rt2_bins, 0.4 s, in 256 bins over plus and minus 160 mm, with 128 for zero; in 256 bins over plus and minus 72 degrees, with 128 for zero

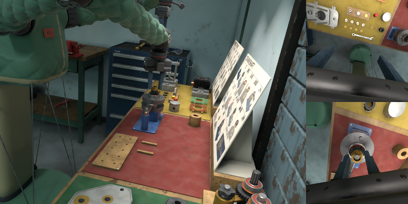R 678 -71 152, 0 -1 -100, 88 47 -1, 35. L 634 226 362, 0 0 -100, 0 -100 0, 110. Base. Camera 848 -1135 475, -15 93 -35, 97 20 11

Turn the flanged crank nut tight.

0 128 128 128 127 128 209 173 128 128 128 128 128 128 0 128 128 128
